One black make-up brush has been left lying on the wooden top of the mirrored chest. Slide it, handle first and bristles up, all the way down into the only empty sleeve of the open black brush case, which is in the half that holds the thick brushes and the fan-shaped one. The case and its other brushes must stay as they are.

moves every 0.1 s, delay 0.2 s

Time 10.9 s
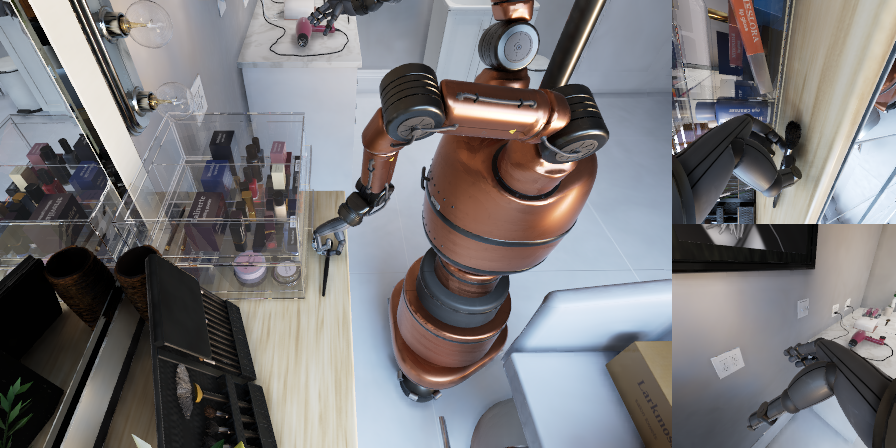C548 R494608539428562468457497590081t513490603i518589604m503590605r489590602e595529525 L500694403494587450599500490002t515473590i516455591m505464554r491465548e536583393

L507488496504494504500t500493497i501508495m500499499
L508488494506491506500r500500499
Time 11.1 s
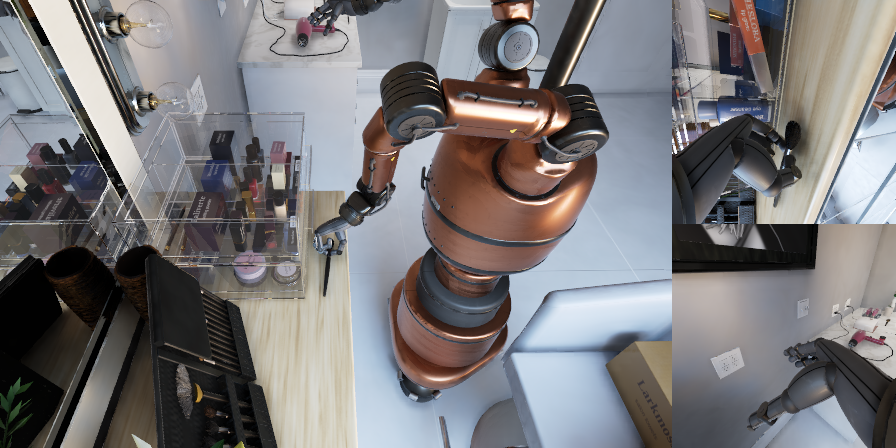C548 R494608539428562468457497590081t513490603i518589604m503590605r489590602e595529525 L500693402495587450599500489002t515473590i516455591m505463554r491464548e537581393

L510487491507488508500t501493497
L511485489508487509500i497506496
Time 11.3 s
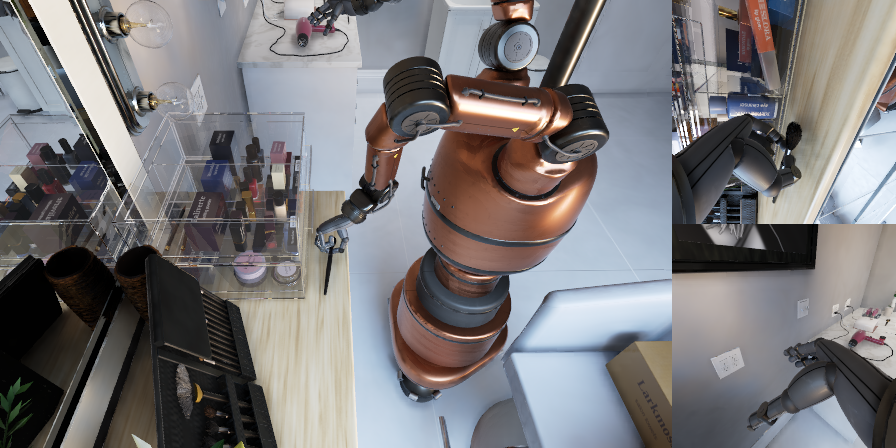C548 R494608539428562468457497590081t513490603i518589604m503590605r489590602e595529525 L502690402494588452600503494002t514473590i518456592m505462553r491464547e538579392

L512483487508487509500
L512481485508486509500
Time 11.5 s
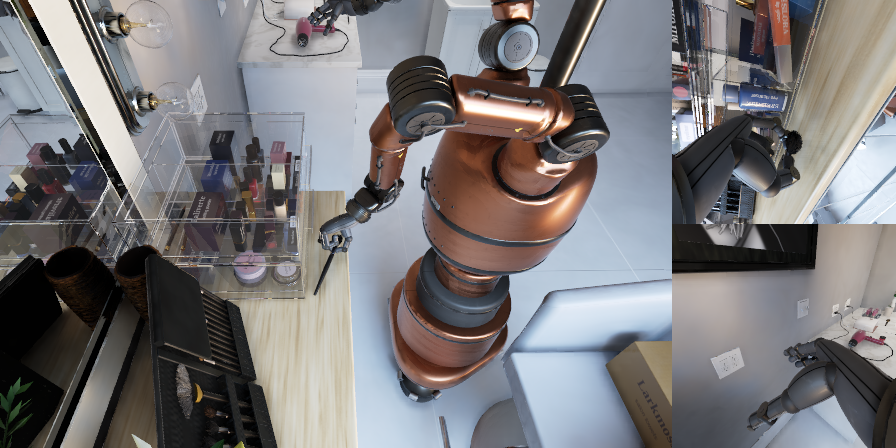C548 R494608539428562468457497590081t513490603i518589604m503590605r489590602e595529525 L504688400493590457600509503001t513473590i521457591m505462553r491464547e539578389

L511481483508486509500t504493497
L509480480508487509500
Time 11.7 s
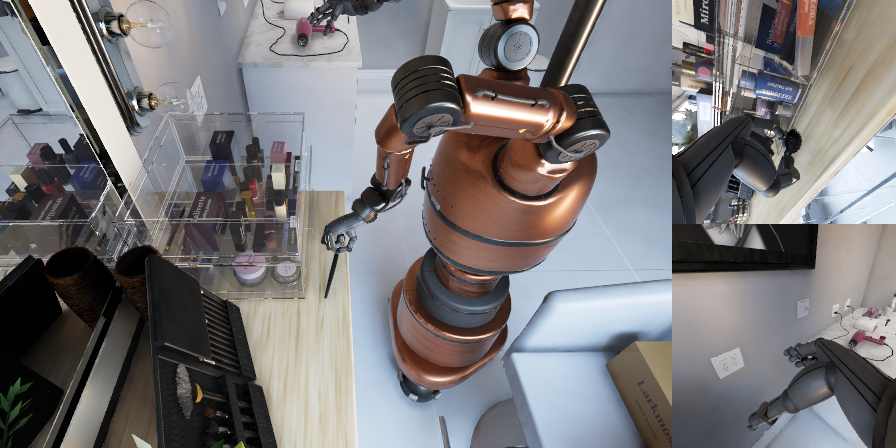C548 R494608539428562468457497590081t513490603i518589604m503590605r489590602e595529525 L506684397491592462598515513001t513473590i519456591m505462553r491464547e541576385

L507478478508487509500e516485478
L504476476508486509500e519483478
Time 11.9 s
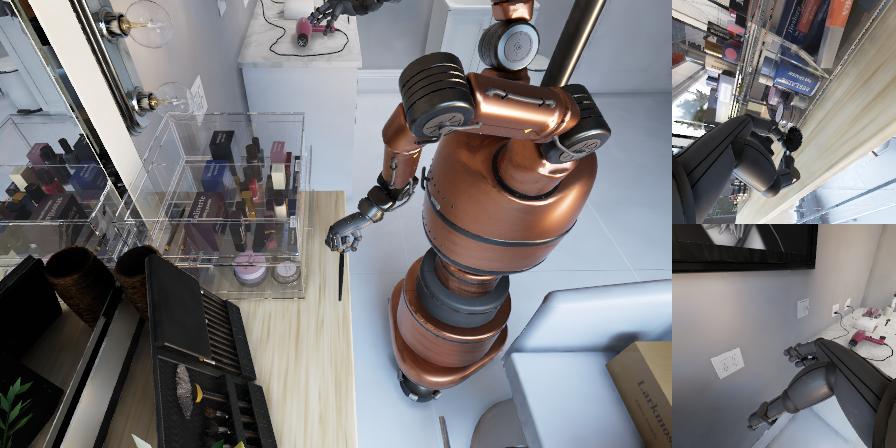C548 R494608539428562468457497590081t513490603i518589604m503590605r489590602e595529525 L509680394489593466595521525001t513473590i519456592m505462553r491464547e543573381

L502475474508486509500
L499474473508487509500
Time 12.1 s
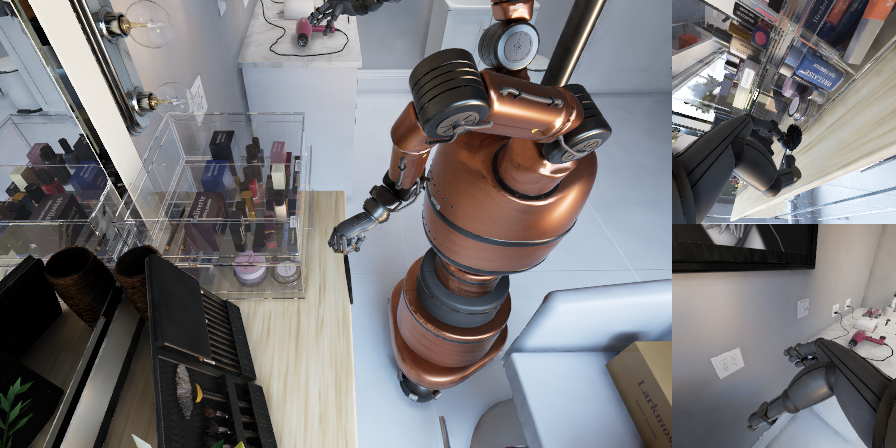C548 R494608539428562468457497590081t513490603i518589604m503590605r489590602e595529525 L510675389485595471590525535002t515473590i519456592m505462553r491464547e546570376

L496472471508487509500
L493472469508487509500
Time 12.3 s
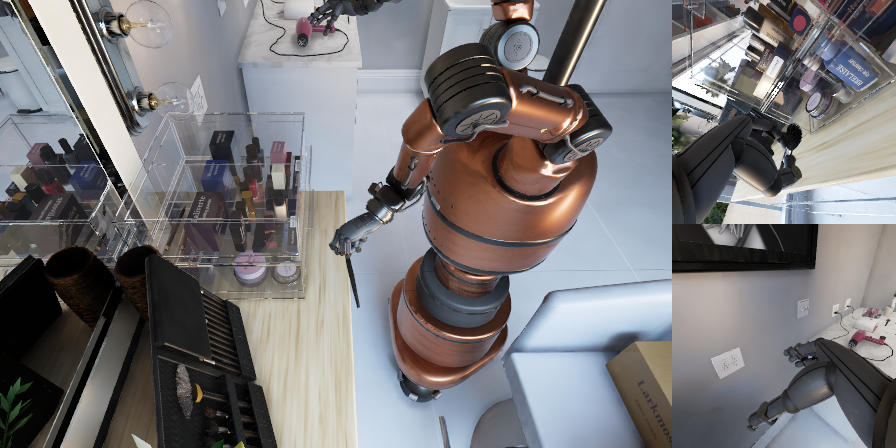C548 R494608539428562468457497590081t513490603i518589604m503590605r489590602e595529525 L511670383481595475584528546002t515473590i519456592m505462553r491464547e551565372

L489471467508487509500
L485470466508486508500
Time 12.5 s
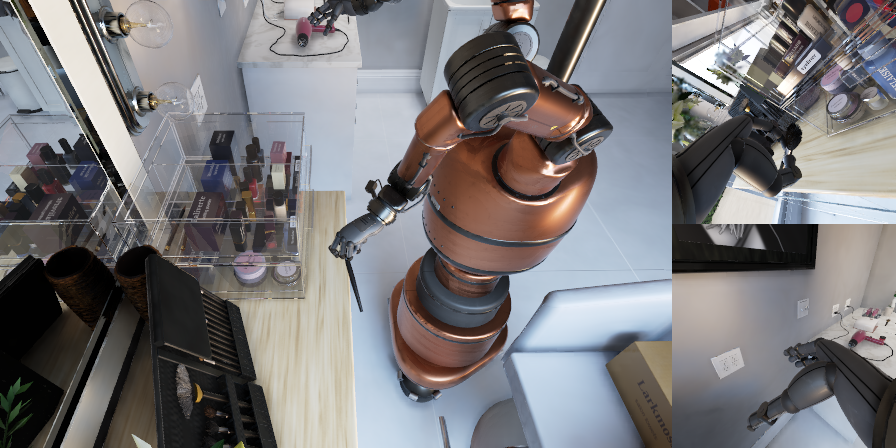C548 R494608539428562468457497590081t513490603i518589604m503590605r489590602e595529525 L510664377477595479577531556002t515473590i519456592m505462553r491464547e557560369

L481470465508486508500
L478471465507487509500
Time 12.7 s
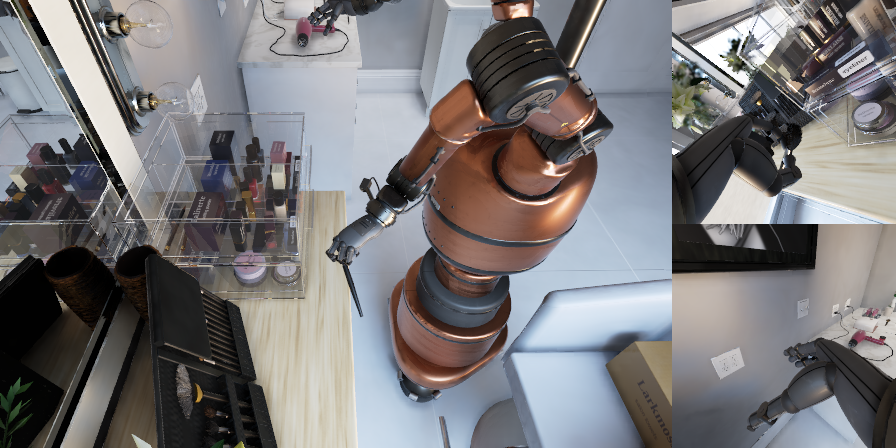C548 R494608539428562468457497590081t513490603i518589604m503590605r489590602e595529525 L507657370472595483568532565002t515473590i519456592m505462553r491464547e562555366

L476472465507488509500
L474473466507488508500e510495495
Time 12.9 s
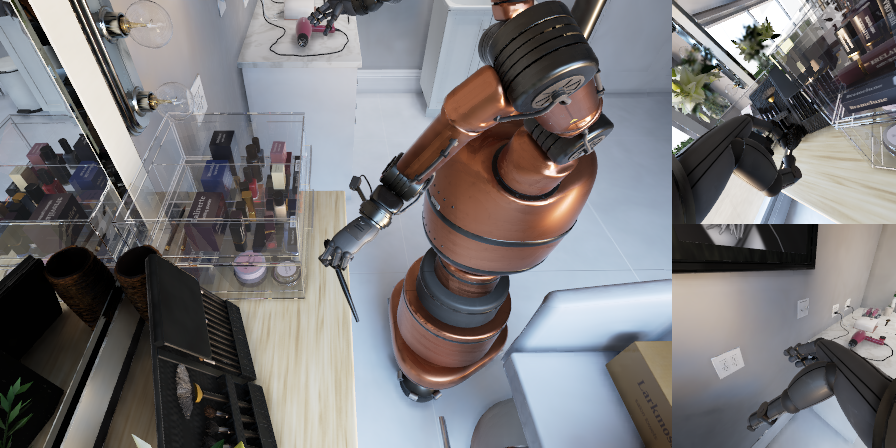C548 R494608539428562468457497590081t513490603i518589604m503590605r489590602e595529525 L503651363469594485559531574002t515473590i519456592m505462553r491464547e567551366

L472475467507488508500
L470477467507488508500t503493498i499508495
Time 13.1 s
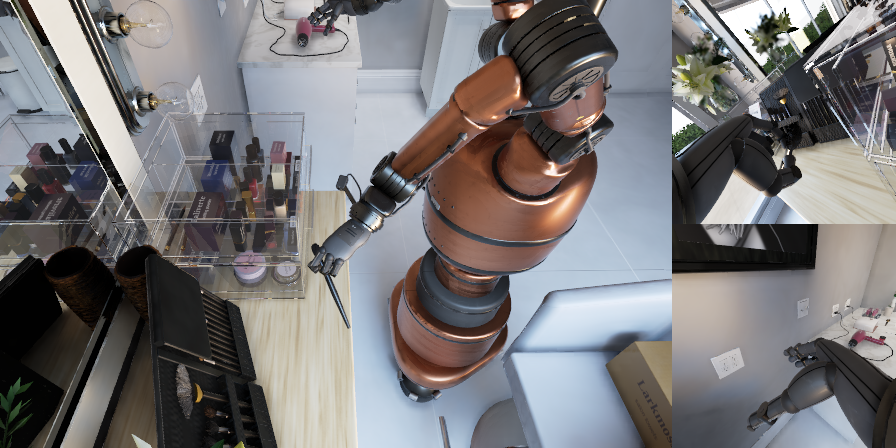C548 R494608539428562468457497590081t513490603i518589604m503590605r489590602e595529525 L497644355463592487550531581002t515473590i519456592m505462553r491464547e570549365

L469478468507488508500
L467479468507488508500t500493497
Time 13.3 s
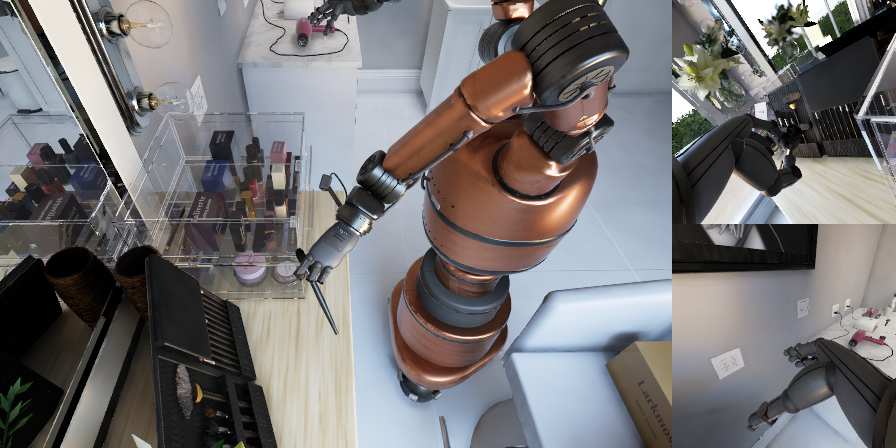C548 R494607539428561468457497590081t513490603i518589604m503590605r489590602e594529525 L491639348459591489540529587002t515473590i519456592m505462553r491464547e572549364

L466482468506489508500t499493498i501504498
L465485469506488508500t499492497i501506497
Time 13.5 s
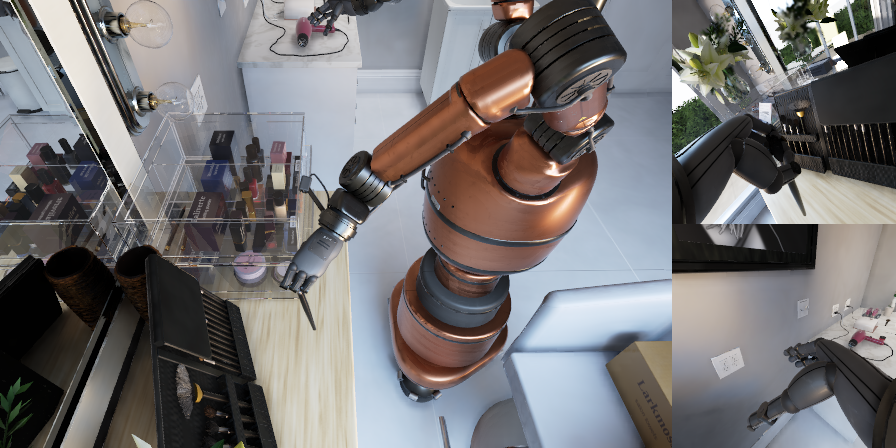C548 R494608539428562468457497590081t513490603i518589604m503590605r489590602e594529525 L484634341455589490530526592000t517469589i517460589m505462553r491464547e571550363

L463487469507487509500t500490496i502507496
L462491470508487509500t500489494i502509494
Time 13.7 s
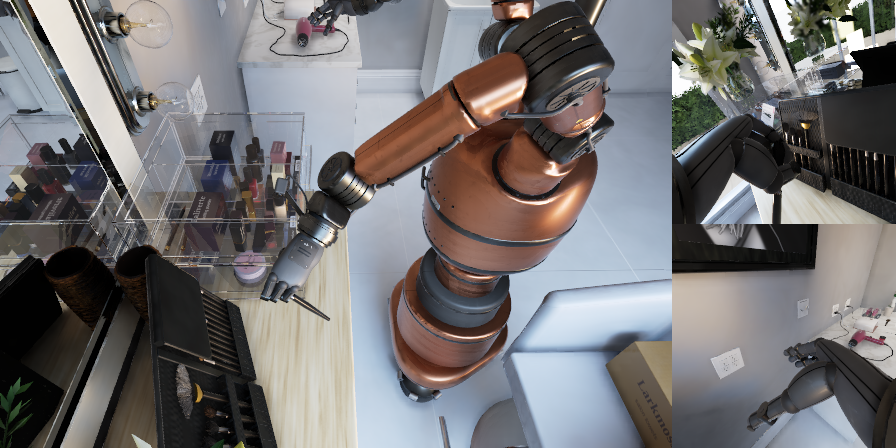C548 R494608539428562468457497590081t513490603i518589604m503590605r489590602e594529525 L476630334450586491521522595000t516469589i517460590m505462553r491464547e568552363

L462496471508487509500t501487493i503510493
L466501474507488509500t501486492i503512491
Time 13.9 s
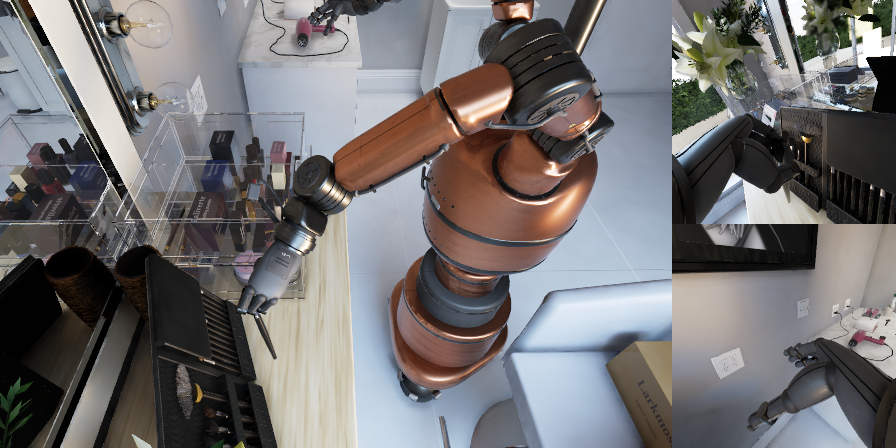C548 R494608539428562468457497590081t513490603i518589604m503590605r489590602e594529525 L468627327446583490510518598000t516468590i516460590m505462553r491464547e564557363

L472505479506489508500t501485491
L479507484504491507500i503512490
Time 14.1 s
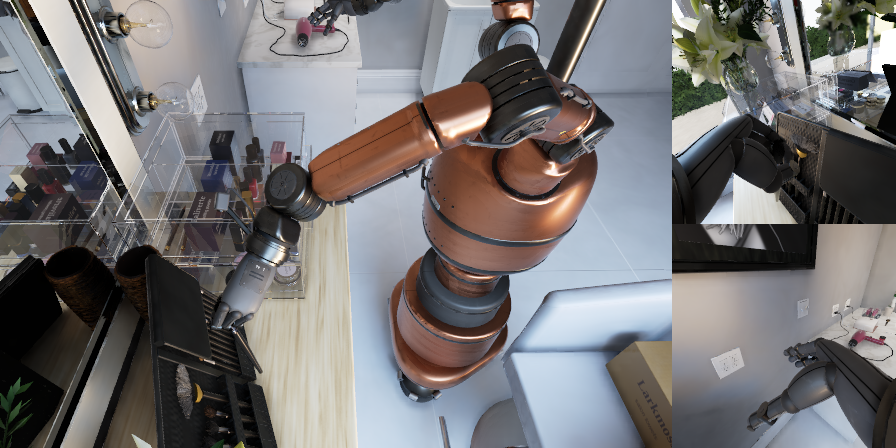C548 R494608539428562468457497590081t513490603i518589604m503590605r489590602e594529525 L460626321441580490499511599000t516468590i516460590m505462553r491464547e558565363

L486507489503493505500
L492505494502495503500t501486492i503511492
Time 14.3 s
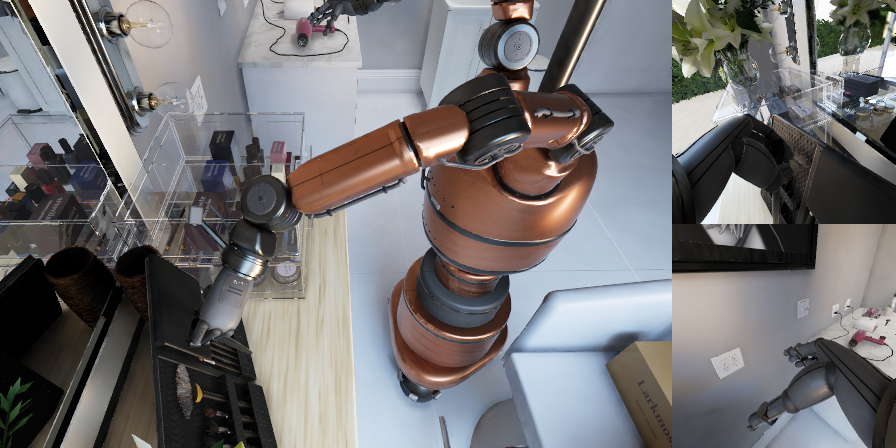C548 R494608539428562468457497590081t513490603i518589604m503590605r489590602e594529525 L453627316438578489490506599000t516467590i516460591m505462553r491464547e553573363

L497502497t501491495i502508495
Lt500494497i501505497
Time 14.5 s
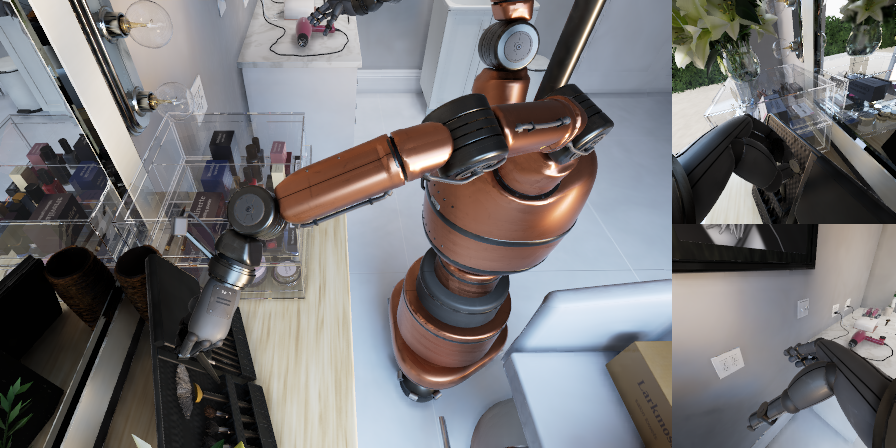C548 R494608539428562468457497590081t513490603i518589604m503590605r489590602e594529525 L450629313436576488485503599000t516467590i516459591m505462553r491464547e549580364

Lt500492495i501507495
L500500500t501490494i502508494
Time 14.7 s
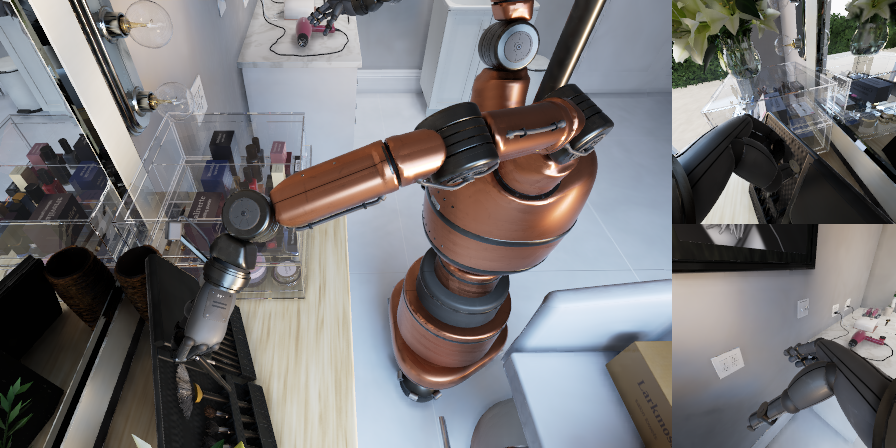C548 R494608539428562468457497590081t513490603i518589604m503590605r489590602e594529525 L449630313435575487483502599000t516467590i516459591m505462553r491464547e548582365

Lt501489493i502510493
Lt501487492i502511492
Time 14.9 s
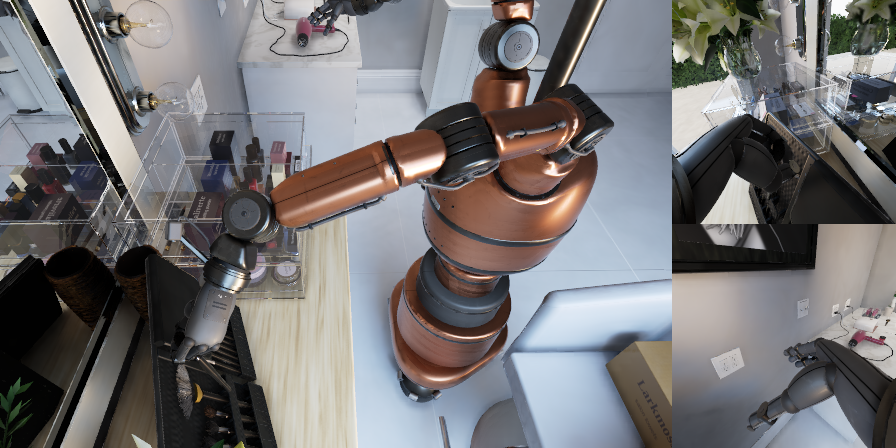C548 R494608539428562468457497590081t513490603i518589604m503590605r489590602e594529525 L449630312435575487483502598000t515467590i517459591m505462553r491464547e548582365

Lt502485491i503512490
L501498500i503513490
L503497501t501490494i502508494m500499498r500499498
